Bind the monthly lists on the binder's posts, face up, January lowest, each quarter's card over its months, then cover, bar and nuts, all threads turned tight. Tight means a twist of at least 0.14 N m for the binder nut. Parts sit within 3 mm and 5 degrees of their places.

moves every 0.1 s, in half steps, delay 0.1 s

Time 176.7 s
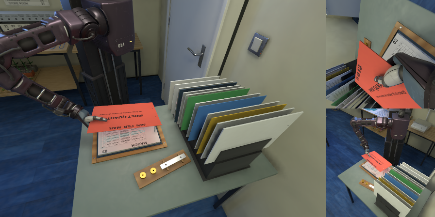C544 R442629357599484504516592464000t513535604i517546605m504545605r490542602l477542591e378553351

R501538498521502507500
R502516501
R503502503501500503500
hold
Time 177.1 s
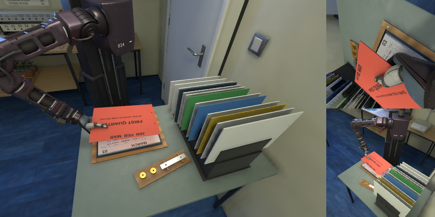C544 R442637356599489501511597479000t513535604i517546605m504545605r490542602l477542591e377557352

R502498501
R504504502503498499500
R507512503508492501500
R507516503508492501500
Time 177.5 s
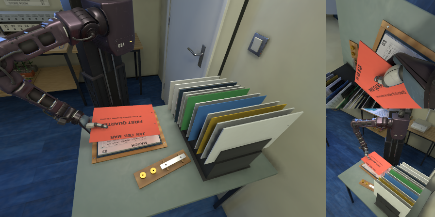C544 R442637356599490501510597480000t513535604i517546605m504545605r490542602l477542591e377557352

hold
hold
hold
Rm500499500r500497498
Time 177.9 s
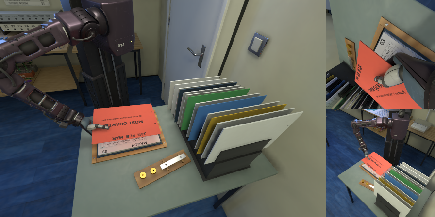C544 R443639356599490504510598484000t513535604i517546605m504545605r490542602l477542591e377559353

hold
hold
R503498503
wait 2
R502498501
hold
R502502501
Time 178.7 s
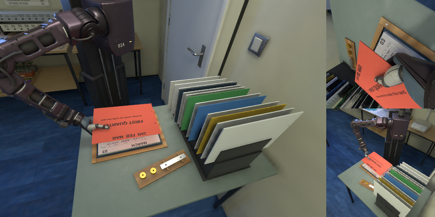C544 R443639356599490504510598484000t513535604i517546605m504545605r490542602l477542591e377558353

R502506501
R502510501500498500500
R502514501
R501516503
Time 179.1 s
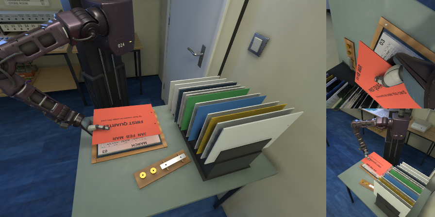C544 R443641356599490505511598484000t513535604i517546605m504545605r490542602l477542591e376560353

R501518503
R502514501
R502508501
R502502501
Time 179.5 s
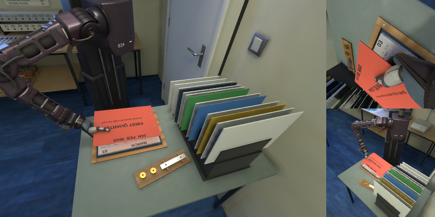C544 R443644356599490505511598484000t513535604i517546605m504545605r490542602l477542591e376563354

hold
Rt500511496i500491496
R500502500502500501500t500508497i500493497
R494514499501500507500t500503499i500498499m500499500r500499500
R486528498502500516500t500499500i499501500m500501500r500501500l500501500
